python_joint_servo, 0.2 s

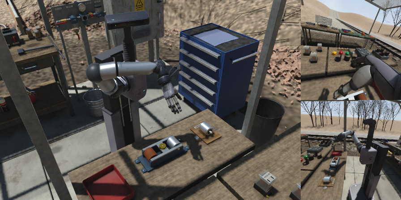R joints 157 39 53 114 87 76 -49, 508 -109 1185, 49 28 -83, 57 -82 6, 81, tips 13 -10 103, 18 89 104, 3 90 105, -11 90 102. Torso joints 745. Base. Camera 1052 -826 1870, -58 56 -59, 72 69 -4
arm.servo_j([2.734, 0.675, 0.924, 1.994, 1.510, 1.324, -0.851])
arm.gripper.move(0.081)
arm.move_thumb(0.013, -0.010, 0.103)
arm.move_index(0.018, 0.089, 0.104)
arm.move_middle(0.003, 0.090, 0.105)
arm.move_ring(-0.011, 0.090, 0.102)
torso.move(0.745)
base.move(0.000, 0.000, 0.000)

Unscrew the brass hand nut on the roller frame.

arm.servo_j([2.710, 0.480, 0.668, 2.114, 1.567, 1.225, -0.635])
